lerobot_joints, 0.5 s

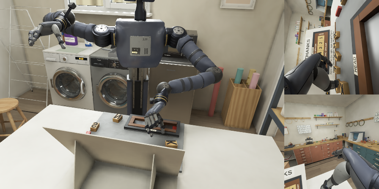R joints 63 111 -38 141 -127 61 -64, 442 -404 432, 74 21 -64, 51 -80 33, 96, tips 15 -12 123, 21 106 124, 4 106 125, -13 107 122, -28 104 102. L joints 57 34 -84 107 3 -54 21, 586 53 73, 66 25 -71, -47 87 -13, 31, tips 15 -15 124, 15 -79 126, 7 -43 74, -10 -40 66, -21 -39 59. Torso joints 757. Base. Camera 1309 -81 627, -89 8 -45, 7 100 3
{"right_j1.pos": 62.7, "right_j2.pos": 110.9, "right_j3.pos": -38.1, "right_j4.pos": 141.3, "right_j5.pos": -127.1, "right_j6.pos": 61.4, "right_j7.pos": -64.0, "right_grip.pos": 100, "right_thumb_x.pos": 14.9, "right_thumb_y.pos": -12.0, "right_thumb_z.pos": 123.1, "right_index_x.pos": 21.1, "right_index_y.pos": 105.6, "right_index_z.pos": 124.2, "right_middle_x.pos": 3.9, "right_middle_y.pos": 106.3, "right_middle_z.pos": 125.3, "right_ring_x.pos": -12.6, "right_ring_y.pos": 106.7, "right_ring_z.pos": 121.6, "right_little_x.pos": -28.2, "right_little_y.pos": 104.4, "right_little_z.pos": 102.2, "left_j1.pos": 56.7, "left_j2.pos": 33.8, "left_j3.pos": -84.1, "left_j4.pos": 106.8, "left_j5.pos": 3.4, "left_j6.pos": -53.9, "left_j7.pos": 20.6, "left_grip.pos": 32, "left_thumb_x.pos": 15.0, "left_thumb_y.pos": -15.2, "left_thumb_z.pos": 124.2, "left_index_x.pos": 15.2, "left_index_y.pos": -78.6, "left_index_z.pos": 125.6, "left_middle_x.pos": 6.7, "left_middle_y.pos": -43.5, "left_middle_z.pos": 74.2, "left_ring_x.pos": -9.8, "left_ring_y.pos": -40.2, "left_ring_z.pos": 65.8, "left_little_x.pos": -21.0, "left_little_y.pos": -39.4, "left_little_z.pos": 59.4, "t1.pos": 756.6, "forward.pos": 0.0, "left.pos": 0.0, "turn_left.pos": 0.0}

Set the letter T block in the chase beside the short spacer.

{"right_j1.pos": 62.7, "right_j2.pos": 110.9, "right_j3.pos": -38.1, "right_j4.pos": 141.2, "right_j5.pos": -127.0, "right_j6.pos": 61.3, "right_j7.pos": -64.0, "right_grip.pos": 100, "right_thumb_x.pos": 14.9, "right_thumb_y.pos": -12.0, "right_thumb_z.pos": 123.1, "right_index_x.pos": 21.1, "right_index_y.pos": 105.6, "right_index_z.pos": 124.2, "right_middle_x.pos": 3.9, "right_middle_y.pos": 106.3, "right_middle_z.pos": 125.3, "right_ring_x.pos": -12.6, "right_ring_y.pos": 106.7, "right_ring_z.pos": 121.6, "right_little_x.pos": -28.2, "right_little_y.pos": 104.3, "right_little_z.pos": 102.2, "left_j1.pos": 59.7, "left_j2.pos": 23.8, "left_j3.pos": -82.4, "left_j4.pos": 88.1, "left_j5.pos": 4.4, "left_j6.pos": -66.4, "left_j7.pos": 22.5, "left_grip.pos": 32, "left_thumb_x.pos": 15.1, "left_thumb_y.pos": -15.6, "left_thumb_z.pos": 124.2, "left_index_x.pos": 15.2, "left_index_y.pos": -78.2, "left_index_z.pos": 125.6, "left_middle_x.pos": 6.6, "left_middle_y.pos": -43.5, "left_middle_z.pos": 74.3, "left_ring_x.pos": -9.9, "left_ring_y.pos": -40.4, "left_ring_z.pos": 65.5, "left_little_x.pos": -20.7, "left_little_y.pos": -39.5, "left_little_z.pos": 59.5, "t1.pos": 756.4, "forward.pos": 0.2, "left.pos": 0.0, "turn_left.pos": 0.0}
